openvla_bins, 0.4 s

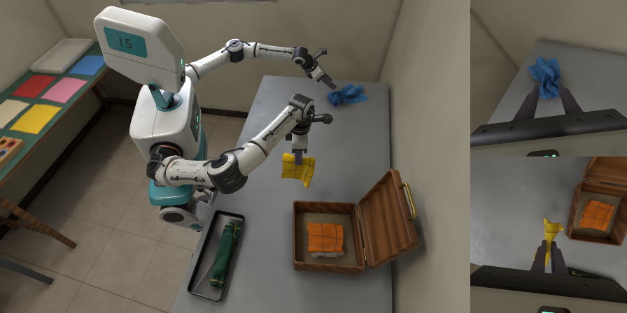R 229 12 1013, 14 61 78, -13 79 -60, 12. L 484 -369 1402, 74 33 59, 16 76 -63, 49. Base. Camera 1052, -15 -62 -77

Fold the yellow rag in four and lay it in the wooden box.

130 129 127 128 128 128 13 128 128 128 128 128 128 98 128 128 128
